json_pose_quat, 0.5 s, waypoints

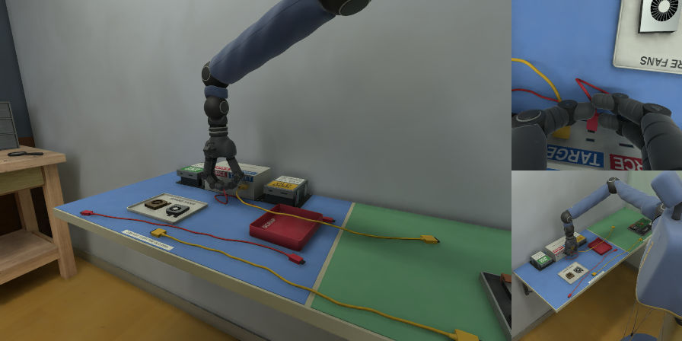R 729 -384 48, -1 -7 -100, 44 90 -7, 0, tips 0 -14 159, 15 2 160, -15 12 161. Base. Camera -88 -477 332, 97 -2 -26, -1 -100 2
{"arm": {"position": [0.729, -0.384, 0.048], "rotation": [0.003, 0.225, 0.974, -0.036], "gripper": 0.000, "thumb": [0.000, -0.014, 0.159], "index": [0.015, 0.002, 0.160], "middle": [-0.015, 0.012, 0.161]}, "base": [0.000, 0.000, 0.000]}

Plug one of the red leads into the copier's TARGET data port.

{"arm": {"position": [0.737, -0.389, 0.050], "rotation": [0.024, 0.218, 0.972, -0.083], "thumb": [0.000, -0.009, 0.156], "index": [0.015, -0.001, 0.158], "middle": [-0.015, 0.005, 0.158]}}
